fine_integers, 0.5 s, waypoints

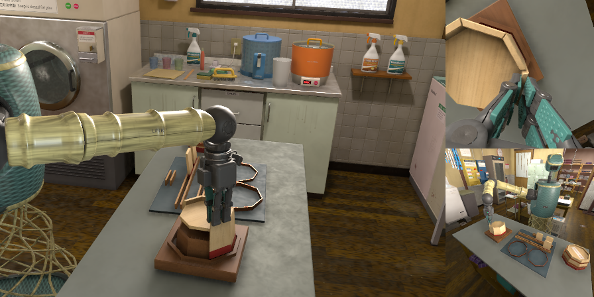R 663 -558 155, 3 -8 -100, 32 -94 9, 8. Camera 428 -1408 724, 25 88 -40, 97 -25 4
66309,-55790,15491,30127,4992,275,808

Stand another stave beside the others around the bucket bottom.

66230,-55621,14438,29946,4953,341,0
